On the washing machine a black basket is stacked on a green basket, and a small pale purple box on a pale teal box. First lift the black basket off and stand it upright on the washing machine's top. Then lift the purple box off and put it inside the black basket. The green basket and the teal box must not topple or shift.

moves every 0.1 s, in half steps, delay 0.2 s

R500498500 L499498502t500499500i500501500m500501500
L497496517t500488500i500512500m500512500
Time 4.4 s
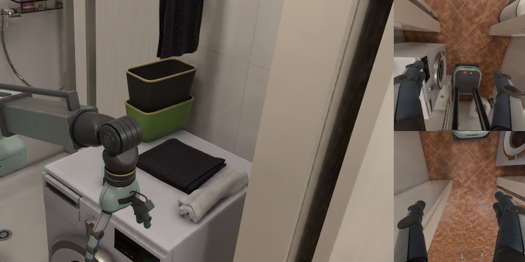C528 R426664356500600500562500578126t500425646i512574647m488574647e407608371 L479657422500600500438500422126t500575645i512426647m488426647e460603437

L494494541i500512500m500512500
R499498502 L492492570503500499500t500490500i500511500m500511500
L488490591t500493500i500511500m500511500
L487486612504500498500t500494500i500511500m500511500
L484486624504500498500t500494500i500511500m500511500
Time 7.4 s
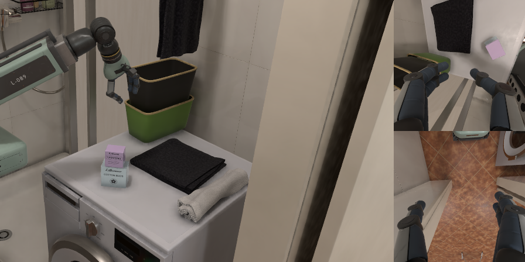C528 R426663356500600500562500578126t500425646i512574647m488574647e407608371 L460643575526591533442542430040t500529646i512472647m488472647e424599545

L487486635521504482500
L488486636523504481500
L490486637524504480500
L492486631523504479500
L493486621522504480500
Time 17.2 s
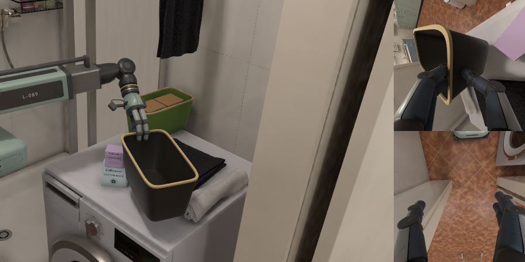C528 R426663356500600500562500578126t500425646i512574647m488574647e407608371 L476672552533567434470574560003t500512644i512492646m488492646e436632578

L500562500t500485493
L498556499
L498542499
L498530499
L498520499
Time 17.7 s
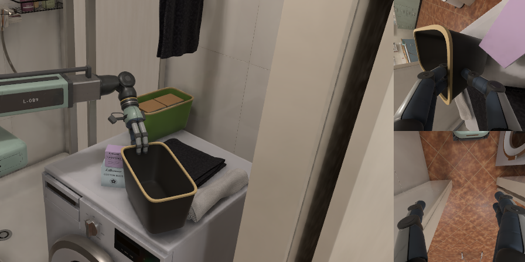C528 R426663356500600500562500578126t500425646i512574647m488574647e407608371 L476684552533567434470574560003t500512644i512491646m488492646e436642578

L498514499
L500508500
L500502500
hold
hold
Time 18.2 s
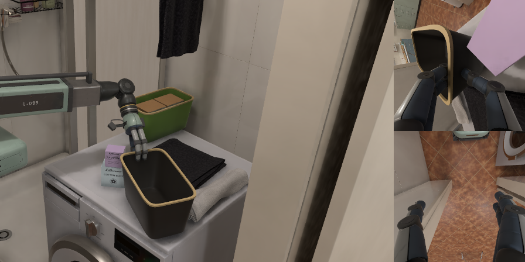C528 R426663356500600500562500578126t500425646i512574647m488574647e407608371 L476690552533567434470574560003t500512644i512492646m488492646e436647578

L499498497500500500500t500489495i500511495m500511495
Lt500496499i500504499m500504499
Lt500501500i500499500m500499500
Lt500503500i500497500m500497500
Lt500505499i500495499m500495499
Lt500508500i500491499m500491499
Lt500508501i500492500m500492500
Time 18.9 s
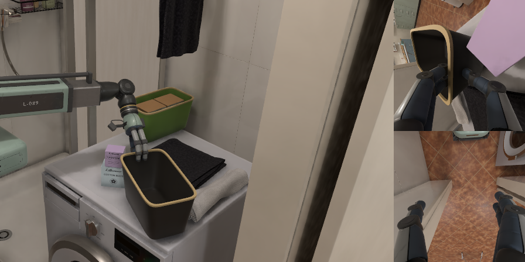C528 R426663356500600500562500578126t500425646i512574647m488574647e407608371 L476690552533567434470574560009t500515644i512488646m488489646e436647578

Lt500502501i500495500
Lm500498501
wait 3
L499480502502502501500t500513501i500488501m500488500
L498460503505504503500t500521501i500479501m500480500
L497442505508506505500t500518500
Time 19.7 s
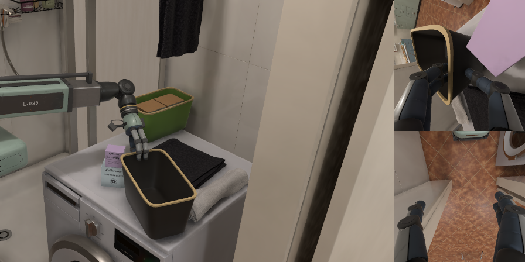C528 R426663356500600500562500578126t500425646i512574647m488574647e407608371 L476690552533567433470574560021t500520645i512481646m488481647e436647578

L494434506510510506500
L490436505515512507500
L485444502518514509500
L478454501523518512500t500501500
L474462500528520515500m500499500
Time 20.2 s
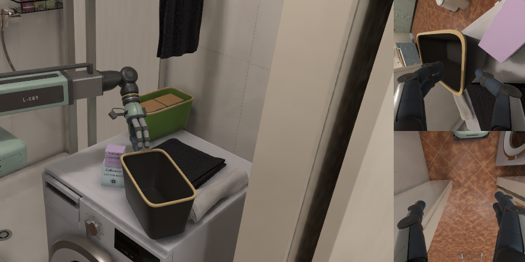C528 R426663356500600500562500578126t500425646i512574647m488574647e407608371 L475678553526573437471568567062t500540646i512461647m488462647e438633577

L469470500532522517500
L467476501534524517500
L467482501535526515500
L467486501535526515500
L467492501537526513500
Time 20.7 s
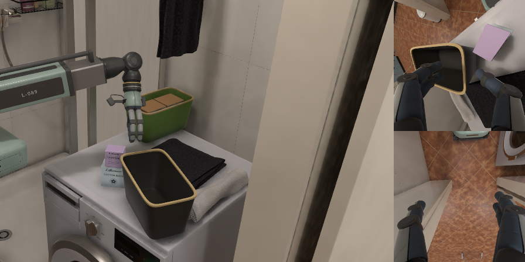C528 R426663356500600500562500578126t500425646i512574647m488574647e407608371 L469672554509587452476549584063t500541646i512461647m488461647e442621570

L467494501538524512500
L467500501538524512500
L467502501539524510500
L469506500535522508500
L474506500534520507500
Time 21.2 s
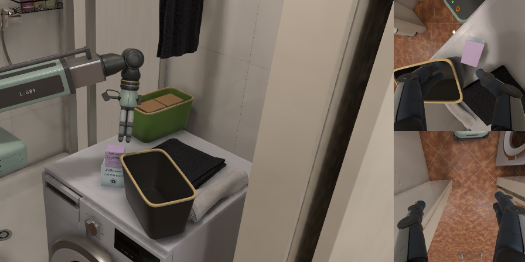C528 R426663356500600500562500578126t500425646i512574647m488574647e407608371 L462671555495596474488525596063t500541646i512461647m488461647e443617560

L478506501527516505500
L483504501521512504500
L488502500
hold
L498500499502502501500
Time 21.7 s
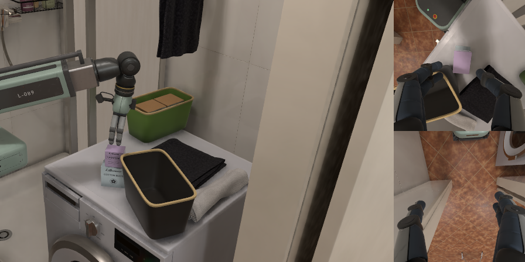C528 R426663356500600500562500578126t500425646i512574647m488574647e407608371 L456673555488599498501503600063t500541646i512461647m488461647e440617549

hold
hold
hold
hold
hold
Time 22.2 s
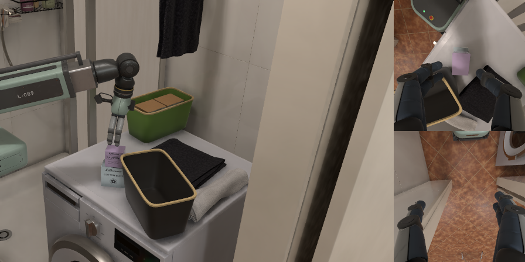C528 R426663356500600500562500578126t500425646i512574647m488574647e407608371 L456673555488599500502500600063t500541646i512461647m488461647e440618548

L498500499
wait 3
L496516502t500499500i500501500m500501500
L494534506500502500500t500495499i500504499m500504499
L491550506t500499500i500501500m500501500
L491554506t500494499i500505499m500505499
L491554504500502500500t500501500i500499500m500499500
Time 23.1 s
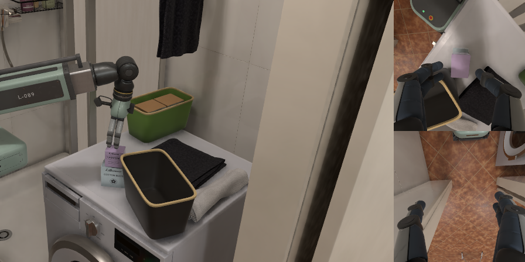C528 R426663356500600500562500578126t500425646i512574647m488574647e407608371 L455677556488599500503500600058t500538645i512462647m488463646e439620548

L492550502i500499500m500499500
L493544500
L496538500
L496524500
hold
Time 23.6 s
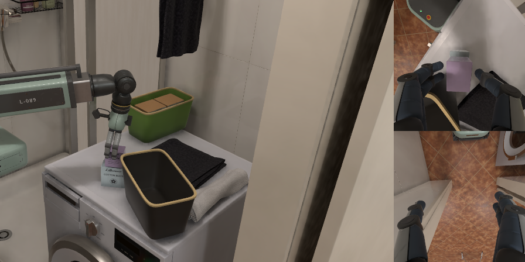C528 R426663356500600500562500578126t500425646i512574647m488574647e407608371 L453688557487599500504500600059t500538645i512462647m488463646e438629549

hold
hold
L501498498t500495500i500505500m500505500
hold
Lt500495500i500505500m500505500
Lt500495500i500505500m500505500
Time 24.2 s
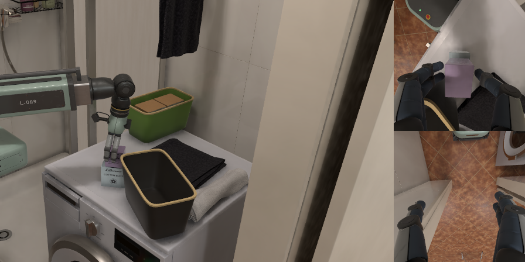C528 R426663356500600500562500578126t500425646i512574647m488574647e407608371 L453690557488599500504500600053t500535645i512465647m488466646e437632548

Lt500496500i500505500m500505500
Lt500495500i500505500m500505500
Lt500496500i500505500m500505500
Lt500499500i500501500m500501500
Lt500497499i500503499m500502499
Lt500493499i500505499m500505499
Lt500491498i500506499m500506499
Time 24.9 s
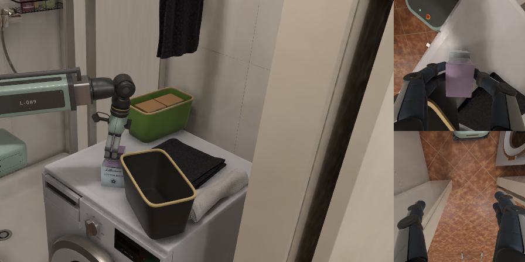C528 R426663356500600500562500578126t500425646i512574647m488574647e407608371 L453690557488599500504500600041t500529645i512471647m488472646e437632548

Lm500506499
Lt500491498i500508499m500507499
Li500508498
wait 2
L500482500500498500500
L500464500500496500500
L500438500500494500500
L500418500500492500500
L503408495502490501500
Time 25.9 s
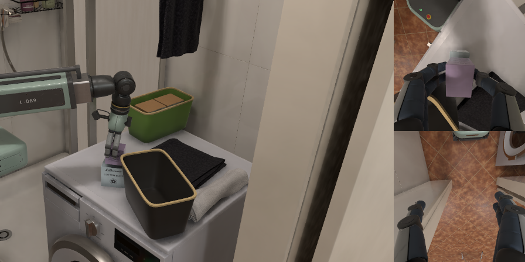C528 R426663356500600500562500578126t500425646i512574647m488574647e407608371 L453686557488599500502500600040t500529645i512472646m488472647e437628549

L511408490501488503500
L524424477501486503500
L541444464499484502500
L560468445499480502500
L575486431499476502500
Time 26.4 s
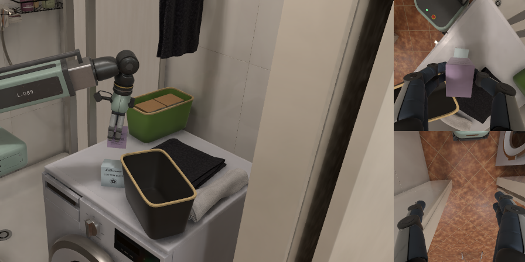C528 R426663356500600500562500578126t500425646i512574647m488574647e407608371 L457669554487599499493500600040t500529645i512472646m488472647e442614547

L587496420499472502500
L594500417499470502500
L596500414499470502500
L595500415499470502500
L590500419500472500500
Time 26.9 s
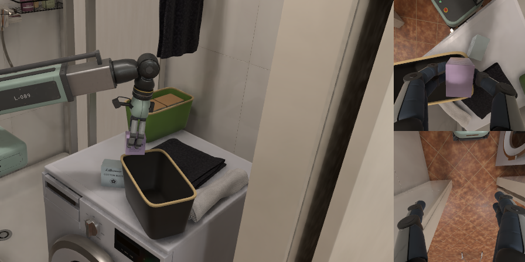C528 R426663356500600500562500578126t500425646i512574647m488574647e407608371 L473667540485599497476500597040t500529645i512472646m488472647e456613539

L581500426500474500500
L566500440498480499500
L549500455498484499500
L529498473
L513498487
